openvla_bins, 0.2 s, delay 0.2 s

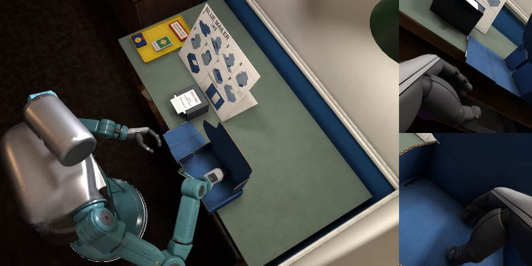R 52 192 1426, -4 29 96, 86 -47 18, 57, tips 15 11 124, 21 82 126, 4 83 125. L -197 63 1517, 66 75 0, -64 57 -51, 30, tips 15 -24 124, 21 -69 126, 4 -69 125. Base. Camera 1407, 1 -39 -92

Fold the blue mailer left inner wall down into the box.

128 128 128 128 128 128 110 128 128 128 128 128 128 128 128 128 142 119 131 128 128 128 79 128 128 128 128 128 128 128 128 128 128 128 128
